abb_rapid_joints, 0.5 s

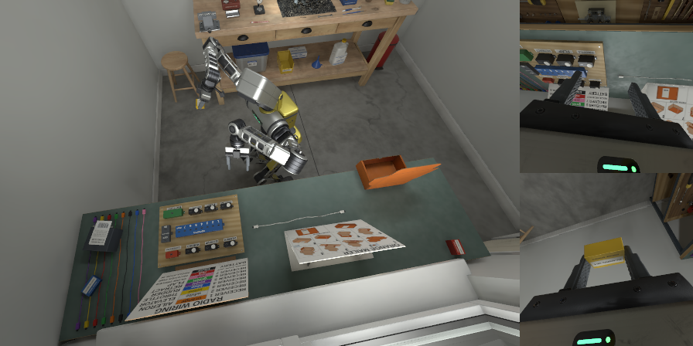R joints 151 54 -106 127 -74 100 -89, 353 -235 1064, 48 -23 -85, 43 90 0, 55. L joints 151 42 -113 119 -70 107 -62, 356 239 1062, 30 44 -85, -82 57 1, 80. Torso joints 270. Base. Camera 471 649 1941, -20 -34 -92, -86 51 0
T_ROB_R: MoveAbsJ [151.5,53.7,-106.5,126.5,-73.9,99.5,-89.0], vmax, fine, tool0;
T_ROB_R: g_MoveTo 55.4;
T_ROB_L: MoveAbsJ [151.1,42.1,-112.9,118.6,-69.9,106.7,-62.3], vmax, fine, tool0;
T_ROB_L: g_MoveTo 79.7;
Set_torso [270.3];
Set_base [0.0,0.0,0.0];

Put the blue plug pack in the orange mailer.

T_ROB_R: MoveAbsJ [151.4,53.4,-106.5,126.4,-73.9,99.5,-88.8], vmax, fine, tool0;
T_ROB_R: g_MoveTo 52.4;
T_ROB_L: MoveAbsJ [151.1,42.2,-112.9,118.7,-70.0,106.7,-62.3], vmax, fine, tool0;
Set_base [0.0,0.0,-12.4];
